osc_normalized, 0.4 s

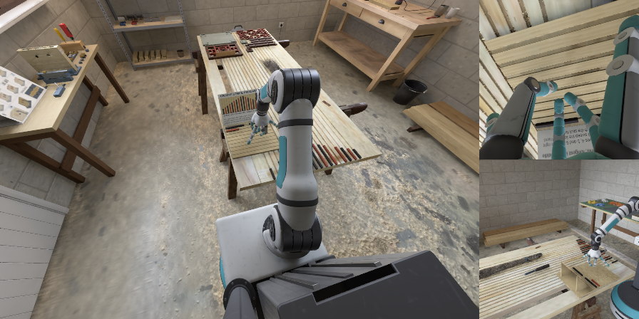R 645 -126 815, -1 -1 -100, 93 37 -1, 20, tips 0 -18 146, 113 -37 129, 10 14 146, -11 15 146, -113 -37 129. Base. Head -15 56. Camera 12 168 1538, 54 -14 -83, -26 -97 0

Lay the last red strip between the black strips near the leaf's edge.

[0.338, 0.465, -0.006, 0.008, -0.005, -0.385, 0.75, 0.000, 0.000, 0.000, 0.000, 0.000, 0.000, 0.000, 0.000, 0.000, 0.000, 0.000, 0.000, 0.000, 0.000, 0.000, 0.000, 0.000, 0.000, 0.000, 0.000]
